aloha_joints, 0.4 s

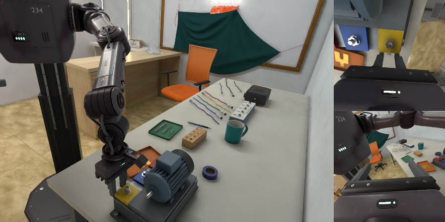R joints 44 57 -48 108 -62 59 -133, 360 -68 353, -44 90 -7, 88 41 -24, 110. L joints 79 15 -113 32 -66 15 -31, 631 249 60, 0 0 -100, 60 -80 0, 30. Torso joints 812. Camera 1091 215 541, -84 32 -43, 33 94 6
[1.379, 0.265, -1.972, 0.566, -1.156, 0.264, -0.537, 0.27, 0.763, 1.003, -0.834, 1.887, -1.089, 1.034, -2.324, 1.00, 0.812]

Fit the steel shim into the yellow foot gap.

[1.406, 0.325, -1.936, 0.685, -1.165, 0.206, -0.498, 0.45, 0.760, 1.005, -0.832, 1.891, -1.088, 1.034, -2.323, 1.00, 0.812]
